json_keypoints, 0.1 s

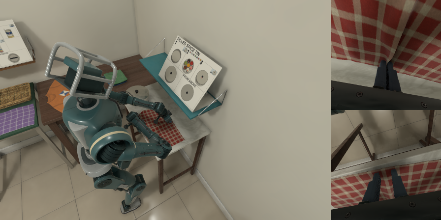R 301 52 19, 34 -1 -94, 4 100 1, 24. L 513 39 16, 42 -2 -91, 4 100 -1, 2. Base. Camera 47 -676 1084, 34 58 -74, 87 -50 1
{"right": {"points": [260.1, 53.3, 132.2, 299.7, 30.4, 19.2, 301.7, 74.1, 19.4]}, "left": {"points": [463.0, 41.9, 125.3, 513.4, 50.0, 16.1, 512.5, 27.9, 16.3]}, "base": [0.0, 0.0, 0.000]}

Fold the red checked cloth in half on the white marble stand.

{"right": {"points": [263.0, 53.8, 131.8, 302.2, 24.2, 18.7, 304.8, 81.1, 19.0]}, "left": {"points": [463.0, 42.3, 120.7, 512.6, 49.7, 11.3, 511.8, 29.7, 11.4]}, "base": [0.0, -0.2, 0.000]}
